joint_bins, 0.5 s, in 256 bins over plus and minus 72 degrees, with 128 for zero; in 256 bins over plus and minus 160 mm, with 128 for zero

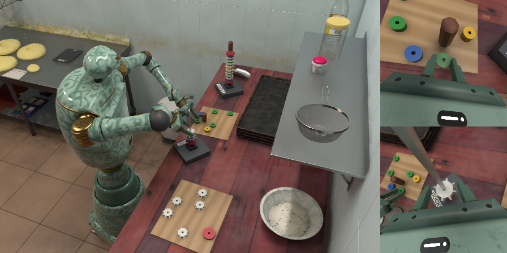R joints 106 -2 -119 109 67 -87 -38, 465 68 968, 70 15 -70, 21 -98 0, 63. L joints 53 71 -88 109 22 -29 -109, 477 325 829, 66 -24 -72, -33 -94 1, 34. Torso joints 345. Base. Camera 614 -1205 2120, -9 75 -66, 100 8 -4

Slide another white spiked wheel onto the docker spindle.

136 134 128 148 135 117 142 147 141 141 124 147 149 122 114 70 128 128 128 128
